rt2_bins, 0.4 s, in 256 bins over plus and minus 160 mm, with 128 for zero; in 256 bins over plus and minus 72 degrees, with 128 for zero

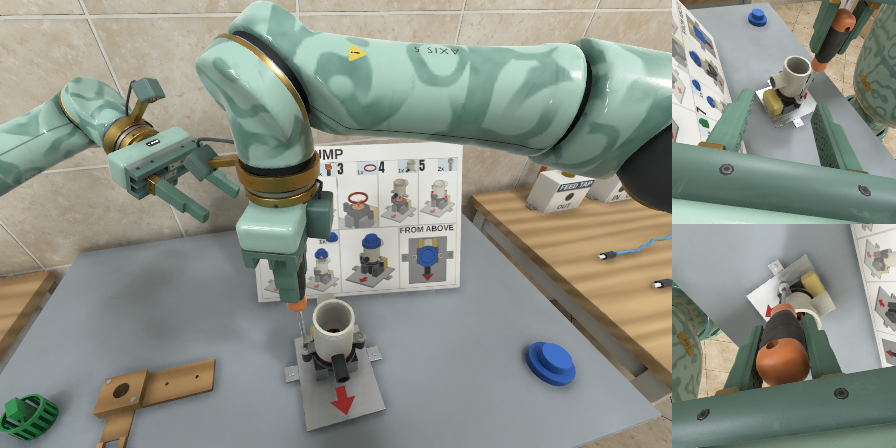R 404 90 231, 0 0 -100, 100 1 0, 33. L 503 224 262, -23 -85 -46, -97 26 0, 54. Base. Head 8 39. Camera 193 12 488, 77 10 -63, 13 -99 0

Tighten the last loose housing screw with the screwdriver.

0 130 125 128 128 128 40 201 128 128 128 128 128 128 130 128 128 128 128 128
